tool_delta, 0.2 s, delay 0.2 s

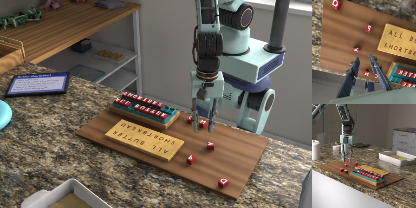R 138 703 939, -1 100 1, -100 -1 1, 34. Base. Camera 785, -1 55 83, 100 2 0

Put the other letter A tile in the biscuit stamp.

R529476521501501522500 B500500500
